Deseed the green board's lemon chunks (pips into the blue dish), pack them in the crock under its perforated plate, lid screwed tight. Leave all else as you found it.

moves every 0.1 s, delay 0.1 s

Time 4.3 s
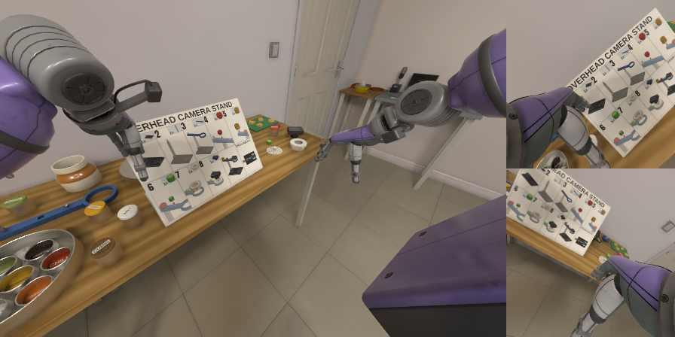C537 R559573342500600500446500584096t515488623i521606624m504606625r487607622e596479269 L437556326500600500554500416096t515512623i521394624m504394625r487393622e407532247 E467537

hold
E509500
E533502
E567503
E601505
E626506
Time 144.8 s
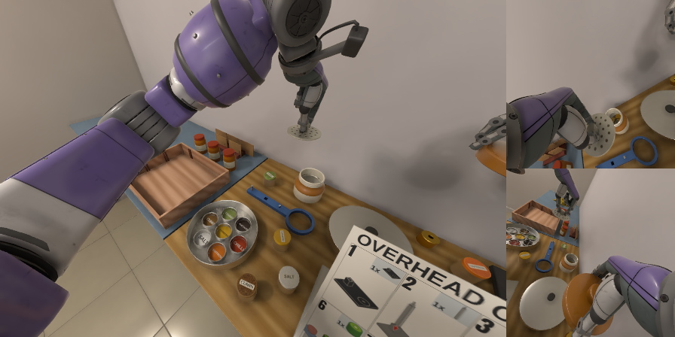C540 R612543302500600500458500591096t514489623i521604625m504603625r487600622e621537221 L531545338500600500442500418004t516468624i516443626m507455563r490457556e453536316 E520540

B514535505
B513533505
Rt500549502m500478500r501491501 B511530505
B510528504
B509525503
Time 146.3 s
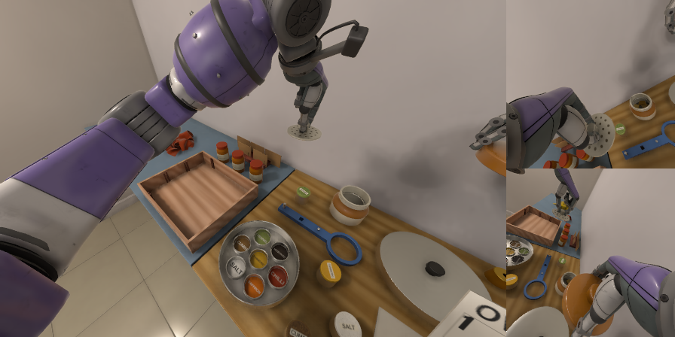C540 R612543302500600500458500591096t514488623i521604625m503603625r487599622e621537222 L531545338500600500442500418004t516468624i516443626m507455563r490457556e453536316 E520540

L507507501500501500500
L516514501500502500500
L527524501501503500500
L534530502501504499500
L539535502501504499500
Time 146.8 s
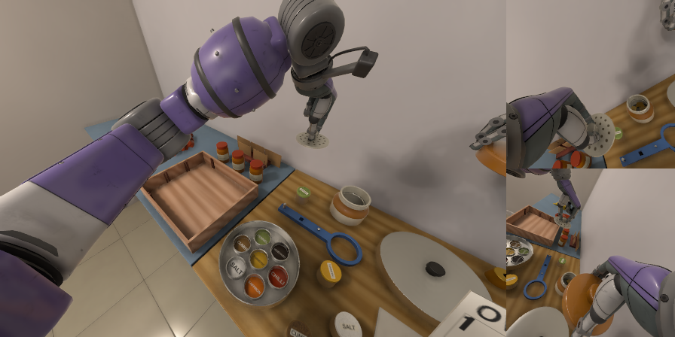C540 R612543302500600500458500591096t514488623i521604625m503603625r487599622e621537222 L542554338500600500439500421004t516468624i516443626m507455563r490457556e459540316 E520540

L540536502501505499500
L542537501501505499500
L542536502502505499500
L541537502502505499500
L540536502501505499500e529510490
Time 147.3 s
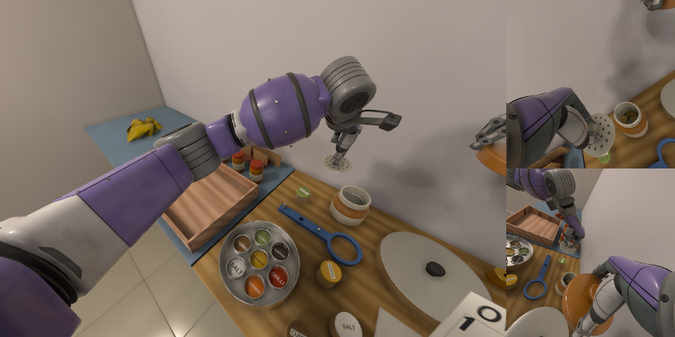C540 R612543302500600500458500591096t514488623i521604625m503603625r487599622e621537222 L563573340501600502432502427004t516468624i516443626m507455563r490457556e475548312 E520540

L541537502501505499500
L541535503502504499500
L537535502501504498500e530505485
L532532501501504498500e525496488
L522527502501503499500e518494491
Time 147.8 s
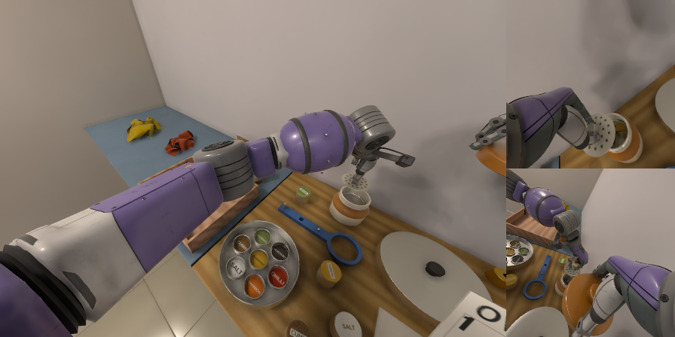C540 R612543302500600500458500591096t514488623i521604625m503603625r487599622e621537222 L583592341502600503426504432004t516468624i516443626m507455563r490457556e491550305 E520540

L513523501e512497494
L506519501e505499496
L502516501e502499499
L500510501e500499500
L500504500
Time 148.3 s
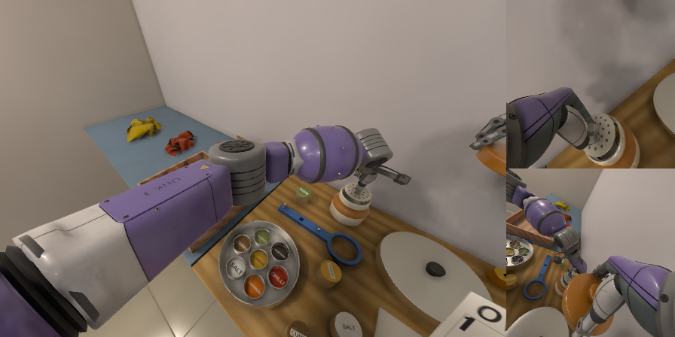C540 R612543302500600500458500591096t514488623i521604625m503603625r487599622e621537222 L587601341503600504426504433004t516468624i516443626m507455563r490457556e495549303 E520540

hold
hold
hold
L500502500
L500505500500500499500
L500506500
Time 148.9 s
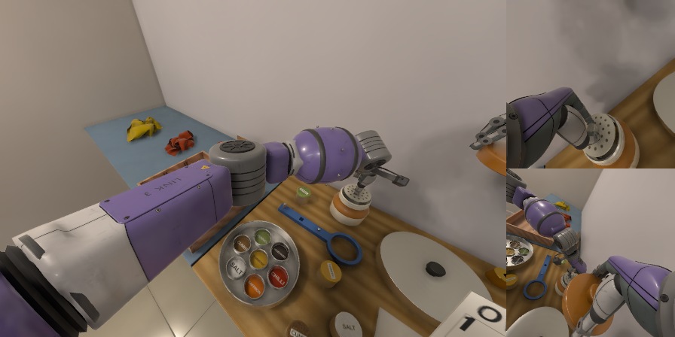C540 R612543302500600500458500591096t514488623i521604625m503603625r487599622e621537222 L587602341503600504426505433004t516468624i516443626m507455563r490457556e495550303 E520540

Ri498480504m502478501 L500505501
L500505501
L500506500
L500506499
L500505500
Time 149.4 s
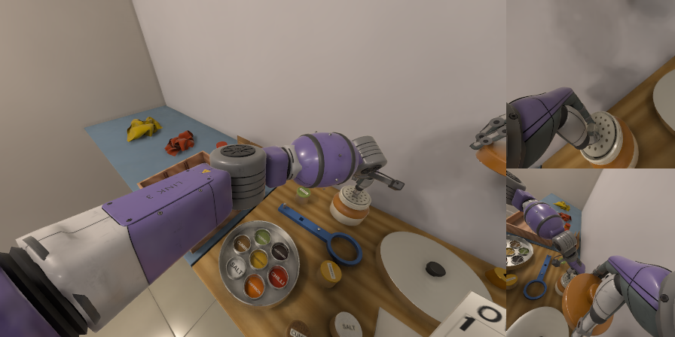C540 R612543302500600500458500591096t514489623i521604625m504603626r487599622e621537222 L587605341504600504426505433004t516468624i516443626m507455563r490457556e495552302 E520540

L500505500
L500506500
L500506500
L500505500
L500505500
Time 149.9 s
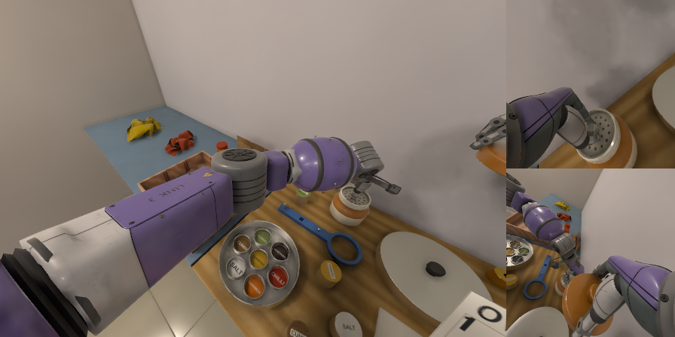C540 R612543302500600500458500591096t514489623i521604625m504603626r487599622e621537222 L587608341504600504426505433004t516468624i516443626m507455563r490457556e495553301 E520540

L500506500
L500506500
L500505500
L500505500
L500505500
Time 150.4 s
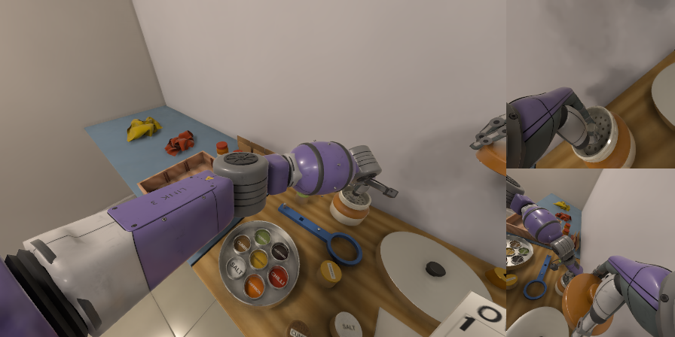C540 R612543302500600500458500591096t514489623i521604625m504603626r487599622e621537222 L587611341504600504426505433004t516468624i516443626m507455563r490457556e496555300 E520540

L500500500
hold
hold
Lt501486496
hold
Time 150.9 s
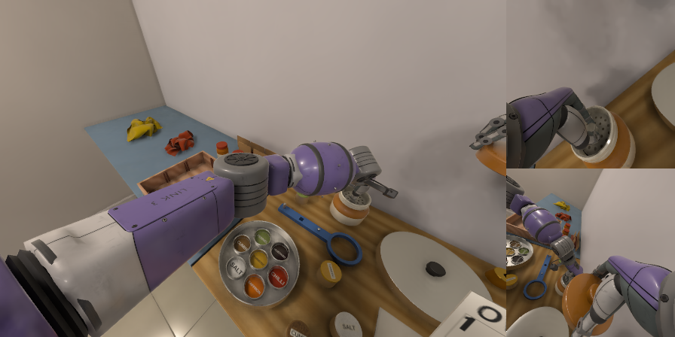C540 R612543302500600500458500591096t514489623i521604625m504603626r487599622e621537222 L587611341504600504426505433004t516468624i516443626m507455563r490457556e496555300 E520540

hold
Lt501488496i502513495
Lt501494499i501506498
Lt501500500i500499500
Lt500501500
Lt500502500i500498500
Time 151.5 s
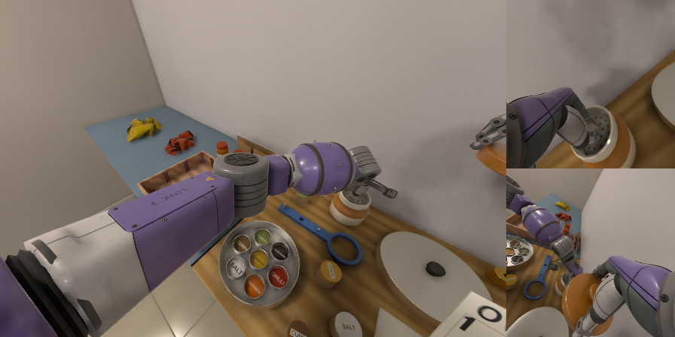C540 R612543302500600500458500591096t514489623i521604625m504603626r487599622e621537222 L587611341504600504426505433006t515469624i516441626m507455563r490457556e496555300 E520540

Lt500502500i500498500
Lt500504500i499496500
Lt500506500i499493500m500501505r500502504
Lt500506500m500501504r500503506
Lt500506500m500501508r500503507
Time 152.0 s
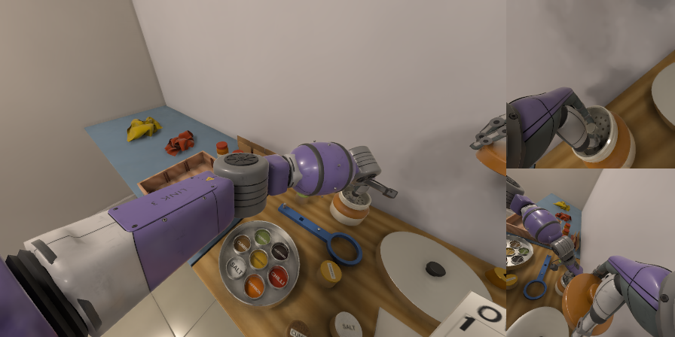C540 R612543302500600500458500591096t514489623i521604625m504603626r487599622e621537222 L587611341504600504426505433015t515475624i515434626m507456566r490459559e496555300 E520540

Lr500501506
L500493499m499499504r500500505
L500483499m499500502
L499475500t500498500m500500502
L497473500499499499500t500496500m500500502
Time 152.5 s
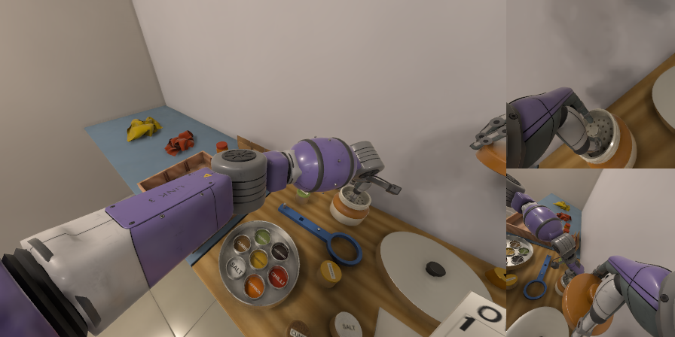C540 R612543302500600500458500591096t514489623i521604625m504603626r487599622e621537222 L587605341504600504426505433019t515478624i515433626m506457572r490460566e495552302 E520540

L495478501496495497500t500495500m500500502e490489508
L494488501492491493500e487494509
L493494501490489491500
L491496501490488490500
L490496501491487489500
